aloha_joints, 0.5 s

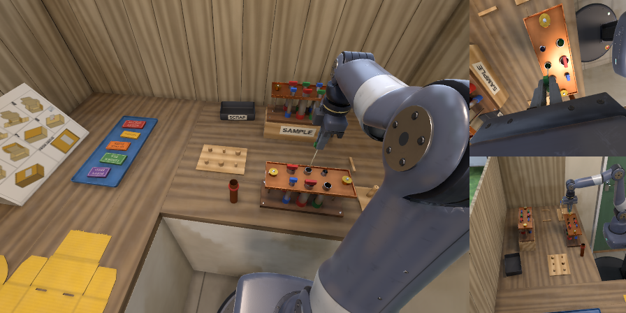R joints 2 21 78 0 80 -93, 491 -13 273, 0 0 -100, -100 -3 0, 9. Torso joints 518. Base. Camera 18 167 702, 66 11 -74, 17 -99 0
[0.030, 0.375, 1.366, -0.004, 1.402, -1.626, 0.08, 0.518, 0.000, 0.000, 0.000]

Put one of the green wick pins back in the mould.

[0.028, 0.473, 1.537, -0.002, 1.133, -1.626, 0.06, 0.518, 0.000, 0.000, 0.000]
